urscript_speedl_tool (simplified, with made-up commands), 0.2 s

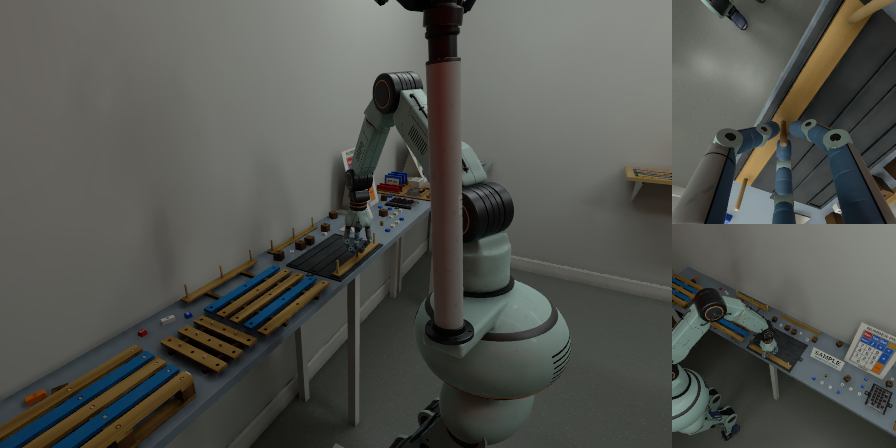R 64 585 1246, -2 100 0, -86 -1 52, 14, tips 0 -15 147, 13 8 147, -13 7 147. Base. Camera 1433, -1 37 93, 100 2 0

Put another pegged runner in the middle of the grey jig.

speedl(in_tool([0.000, 0.000, -0.010, 0.00, 0.00, 0.00]), a=5)
rq_move(228)
set_thumb([0.000, -0.011, 0.000])
set_index([0.005, 0.002, 0.000])
set_middle([-0.005, 0.002, 0.000])
set_base([0.000, 0.000, 0.00])
